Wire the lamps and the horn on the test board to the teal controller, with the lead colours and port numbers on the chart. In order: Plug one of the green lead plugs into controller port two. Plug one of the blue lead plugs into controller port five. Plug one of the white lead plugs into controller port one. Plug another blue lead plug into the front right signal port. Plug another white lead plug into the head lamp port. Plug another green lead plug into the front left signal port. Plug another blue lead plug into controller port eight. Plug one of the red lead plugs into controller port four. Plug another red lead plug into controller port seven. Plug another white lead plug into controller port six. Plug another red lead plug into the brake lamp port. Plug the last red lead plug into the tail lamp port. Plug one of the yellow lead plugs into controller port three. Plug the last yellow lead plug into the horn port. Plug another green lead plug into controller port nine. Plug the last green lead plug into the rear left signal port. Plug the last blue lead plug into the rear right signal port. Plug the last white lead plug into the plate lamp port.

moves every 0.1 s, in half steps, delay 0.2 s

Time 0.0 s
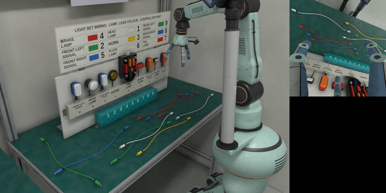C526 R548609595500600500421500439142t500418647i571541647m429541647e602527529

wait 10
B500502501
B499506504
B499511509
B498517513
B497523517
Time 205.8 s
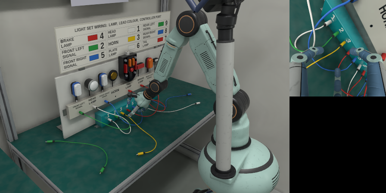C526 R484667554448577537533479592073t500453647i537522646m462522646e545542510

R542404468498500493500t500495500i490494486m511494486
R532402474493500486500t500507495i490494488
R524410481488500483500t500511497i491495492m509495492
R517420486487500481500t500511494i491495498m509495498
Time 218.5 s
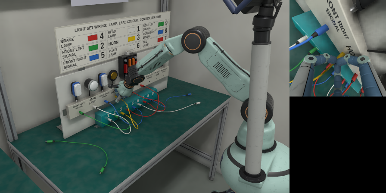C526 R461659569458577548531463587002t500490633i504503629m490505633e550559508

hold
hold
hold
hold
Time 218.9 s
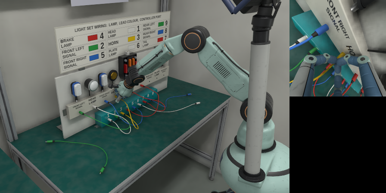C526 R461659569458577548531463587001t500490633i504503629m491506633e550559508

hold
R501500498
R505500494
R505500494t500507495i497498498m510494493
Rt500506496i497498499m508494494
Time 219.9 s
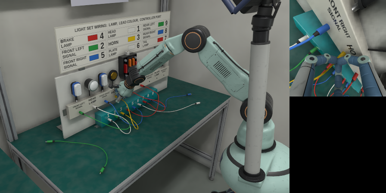C526 R461659568457577548531463587001t500491633i505504630m492507634e550558508

R510498490t500489501i512506503m491503499
R512496489t500488501i511507503m489505500
R512496489t500492500i508505502m491504501
R513494487t500497499m496502500
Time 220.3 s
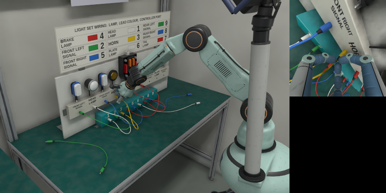C526 R463659567457577548531463587013t500484633i512507632m488507632e551557507

R516484484
R518472478
R523458462500498500500
R526456441497496497500
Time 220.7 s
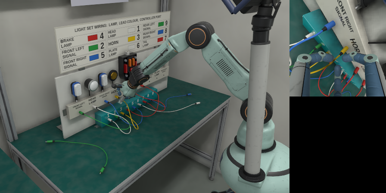C526 R466657564457577548531463587025t500479633i517510633m482510632e554554505

R516476415489498494500
R503500393482500490500
R492518384477500486500
R488528383472502484500
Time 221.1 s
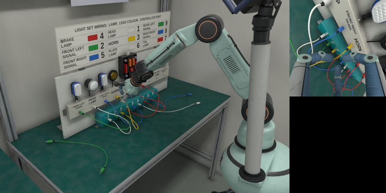C526 R471649551458579545529465589025t500479633i518510633m482510632e560545499

R487532388466502485500
R484534391463500485500
R483536392460500485500
R484538394456498487500
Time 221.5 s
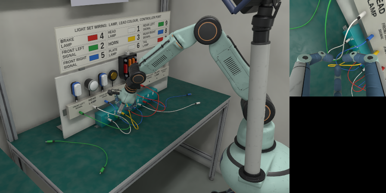C526 R468655523468591525527483595025t500479633i518510633m482510632e557546493

R483540395455498489500
R484542401454498490500
R482544402452496492500
R482546402451496493500
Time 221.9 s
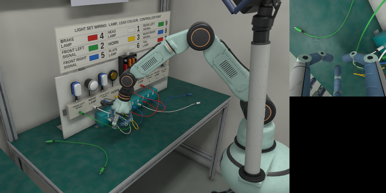C526 R465664499477597495526511596025t500479633i518510633m482510632e550551491

R481550407454498496500
R482552415459498497500
R488550430468496497500
R491548445480496499500
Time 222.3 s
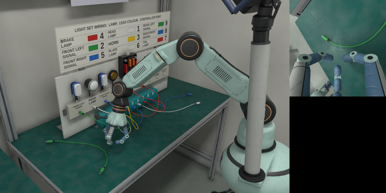C526 R462674477482591463525541588025t500479633i518510633m482510632e541561491

R492540465491496498500
R495530481
R498514493498500499500
R498504499
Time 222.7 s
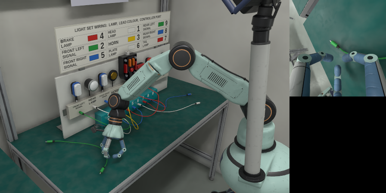C526 R460683466486586451523551583025t500479633i518510633m482510632e534571490

hold
hold
R490504490
R479510478499500502500
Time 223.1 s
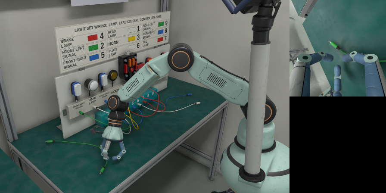C526 R460684465486586451524551583025t500479633i518510633m482510632e533573490

R475518471
R475524471
R481526479
R489524488t500506500i496497500m504498500
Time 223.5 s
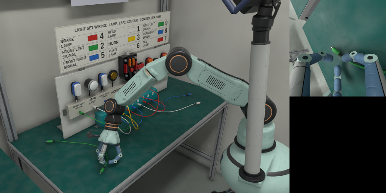C526 R455687461486586450523552582025t500479633i518510633m482510632e531576488

R495518493
R500512497i495497500
Rt500504500i495497500m504498500
R500506500t500499500i495498500m504498500
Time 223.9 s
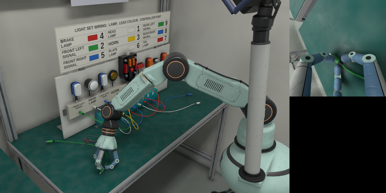C526 R453691458486586450523552582017t500484633i515508633m485509632e528581486

R500506500i495497499m504498500
Ri495497500m499500500
Ri499500500m501500500
Rt500503499i497499498m504499498
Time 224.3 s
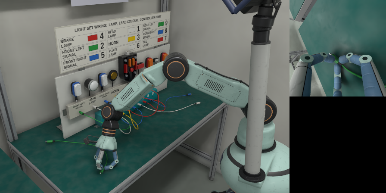C526 R453692458485586450523552582012t500483632i510506633m487507633e528581486

R501506498t500504498i496498496m506498497
Rm505498497
R500500500t500502500m505498497
R498490499
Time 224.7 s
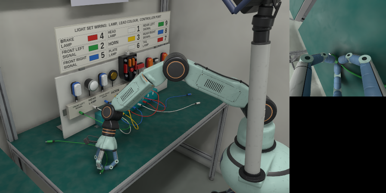C526 R453692458485586450523552582010t500485631i509505633m487506632e528581486

R500470497t500500501
R501456498t500501500i496498497m504499498
R502466501t500502499i495498496m505498497
hold
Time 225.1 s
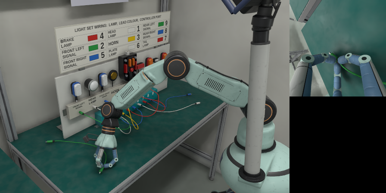C526 R453687458486586450523552582008t500486631i509504632m489505631e529580486

hold
hold
Rt500502499i493497496m506498497
hold
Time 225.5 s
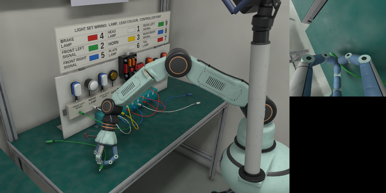C526 R453685458486586451523552582006t500487630i509504632m489505631e530577486

hold
hold
Rm507498496
R502498501t500501500
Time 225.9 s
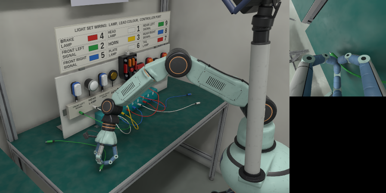C526 R453685458486586450523552582005t500489630i508503632m489505632e530577486

R512488507
R527478517500502497500
R550468531499506492500
R570460545498510490500
R585454557498516490500t500502500i492497495m507497496
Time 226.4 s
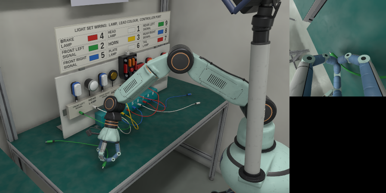C526 R457681461486586451525551582005t500489630i508503632m490505632e532573487

R594450565498520490500i491497494m508497495
R597452568496524492500t500503499i490496493m509496494
R597454568496526492500t500503499m510497494
R596454569496530492500i490497493m510497494
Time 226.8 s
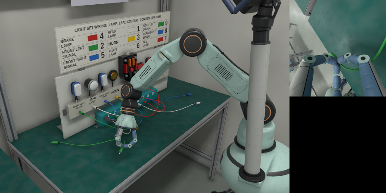C526 R476671474485586451539551576003t500490629i508502632m490504632e544558493

R597456570497534495500
R596460569497536497500t500502500i489496493
R595460571497538497500
R593462572498540499500
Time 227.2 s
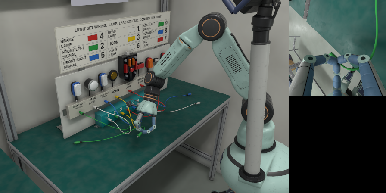C526 R498661489475585453558552563002t500491629i508502632m490503632e563543498

R592466571502544501500
R588468573503548503500
R585470576505548504500
R584472580507550504500
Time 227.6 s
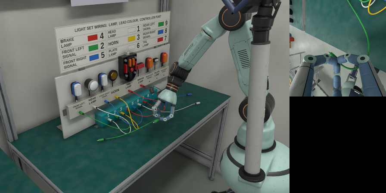C526 R518653505460584463574553541002t500491629i508502633m490503632e583533496

R580474582509552505500
R572476586511552506500
R568478590512554505500
R566480593512554505500
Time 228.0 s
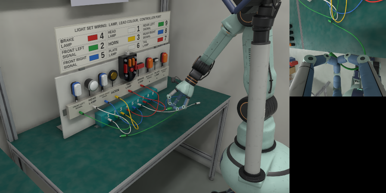C526 R535647522446583485582556513002t500491629i508502633m490503632e598527488

R563482596512552505500
R563490599512550505500
R562498601510550503500
R555510603506548502500
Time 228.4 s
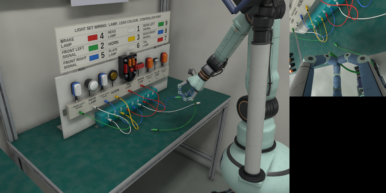C526 R549642544442580514579560485002t500491629i508502633m490503632e602526482

R544520609504546501500
R528530614502542501500
R507538617502536501500
R485548618502528501500
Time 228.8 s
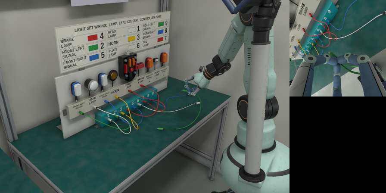C526 R561645567449578536568562462002t500491629i508502633m490503632e600527490

R466556613502522501500
R449562603502516501500
R436568593502510501500
R425570584502506501500
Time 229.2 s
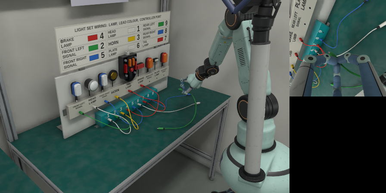C526 R557656592456578544559563449002t500491629i508502633m490503632e594535512

R417572574503504503500
R411570564503500503500
R413566555502498504500
R425556544503496505500
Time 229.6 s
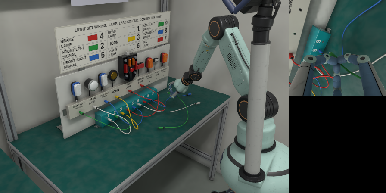C526 R540672609457577546556564447002t500491629i508502633m490503632e584550530

R438546531505494504500
R455530523
R470518517503498503500
R485508508t500501500i491497494m509497495
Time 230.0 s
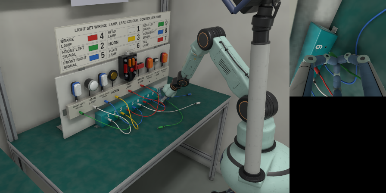C526 R527682617454576546556565450002t500491629i508502633m490503632e575565540

Rm508498495
hold
hold
hold
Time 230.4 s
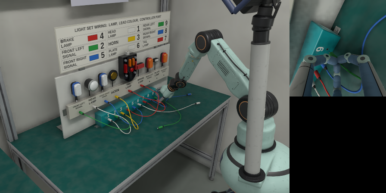C526 R523685619452575547556567451002t500491630i508502633m490503633e573568542

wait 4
R500500503
R501496506501500496500
R498496509499502494500
R494498508
R492500506
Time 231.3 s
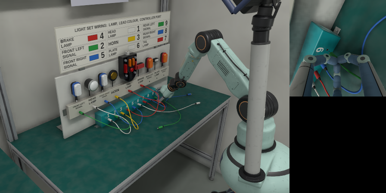C526 R523684619453575547557566451002t500491630i508502633m490503633e573568542

R492500506
R492500506
R491500508
R490500510
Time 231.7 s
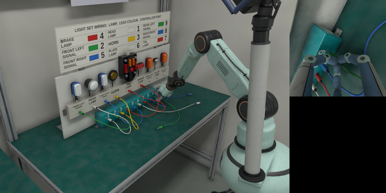C526 R521684621455576547557565450002t500491630i508502633m490503633e572569542

R490500510t500502500i490496494m509497495
R488500511i489496493m510496494
R487500513t500502499i488495492m511495493
R485500511t500502499
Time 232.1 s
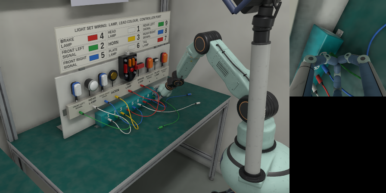C526 R520684622455576547558565450002t500492629i508503633m490505633e571570542

R484498513t500502499
R482500516
R499502502500500500500
hold
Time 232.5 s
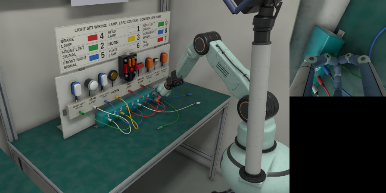C526 R519684623455576547558565450003t500493629i508505634m490507633e571571542

Ri488493491
hold
hold
hold
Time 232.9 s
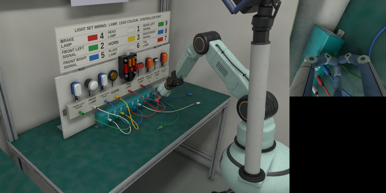C526 R519684623455576547558565450002t500493629i508504634m490505633e571570542

R503498500
R507498495
hold
R504500498m512495492
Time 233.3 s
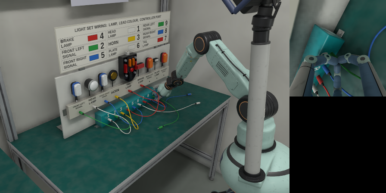C526 R519684622455576547558565450002t500492630i508503634m490504633e571570542

hold
hold
Rt500504498
hold
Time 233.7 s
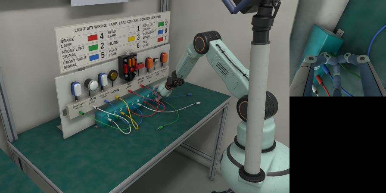C526 R520684622455576547558565450002t500492630i508502634m490503634e571570542

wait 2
R505498497t500502499i490497492m509497493
R508498494t500496501i498501496m502501496
R512500492t500490502i507507498m494506498
R513498490t500488503i510508499m492508499
R513496487t500491502i511507501m490508501
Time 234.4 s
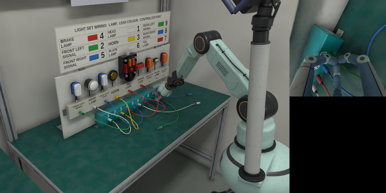C526 R520684622455576547558565450002t500491630i508502633m490502633e572569542

R513494487i506504501m495504501
R516482484
R519472477501498498500
R523466457500492497500
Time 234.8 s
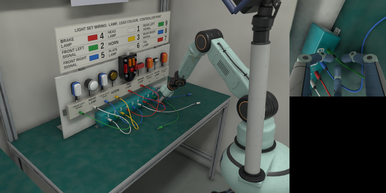C526 R523683619455576547558565450024t500480633i517510632m482510632e573567541

R525464435499484494500
R522472417500468490500
R520484407502452488500
R517492408502444488500
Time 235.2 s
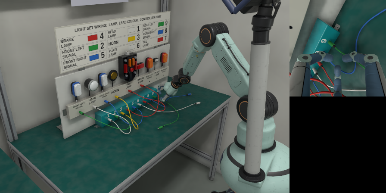C526 R528676610454577544562564454025t500479633i518511632m482511632e577558535

R513496412500444490500
R509500414500442490500
R509502417499442492500
R508504421496442492500
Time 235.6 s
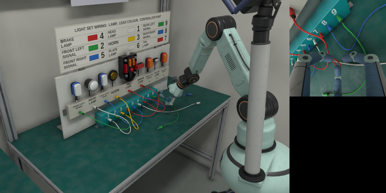C526 R531673590447580527579558483025t500479633i518511632m482511632e581550529

R507506423496440492500
R504510426496442492500
R503512427495444493500
R502516429492444494500
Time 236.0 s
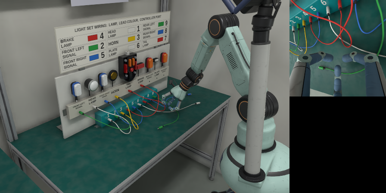C526 R533674571445584503583553519025t500479633i518511632m482511632e582547526

R501520433492448494500
R499528442492458494500
R497532451492470494500
R494530466493482496500
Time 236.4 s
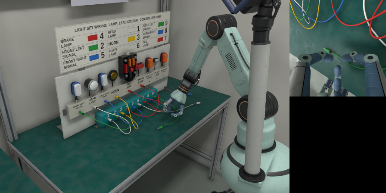C526 R534677555454586478571551549025t500479633i518511632m482511632e580549527

R496524483494492498500
R498514493
R498504499498500499500
R500500500
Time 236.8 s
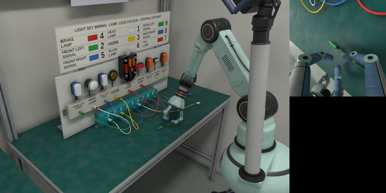C526 R533684547461586467564551557025t500479633i518511632m482511632e575554529

hold
R497502500
R485504496
R471508491
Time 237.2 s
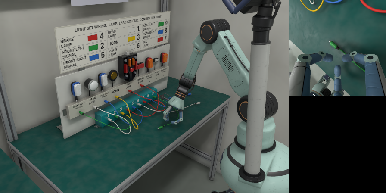C526 R533684546461586467565551557025t500479633i518511632m482511632e575554530

R462516489
R464522491500502500500
R474524491
R484522494t500506499i496497500m504498500
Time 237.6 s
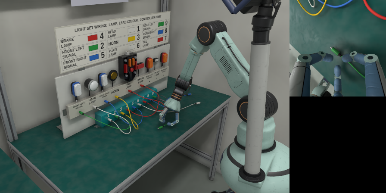C526 R526687545462586467565551557025t500479633i518511632m482511632e572556530

R491518498
R497512500t500506500i496497500m504497500
Rt500504500i496497500m504497500
Rt500499500i496498500m504498500
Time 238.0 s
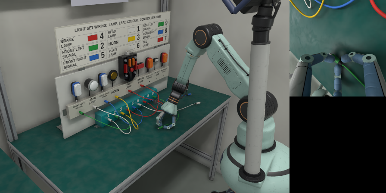C526 R523691544461586467565551556018t500484632i515508633m485509632e568560531

Rt500498500i496498500m504498500
R500506500i495498500m500501500
Ri496498500m500501500
Ri498499500
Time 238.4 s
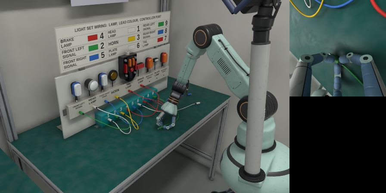C526 R523692544461586467565551556013t500483632i510506633m487507633e568560531

R500504500t500502499i497498497m504499498
Rt500503499i496498496m506498497
R500498500
R498490499
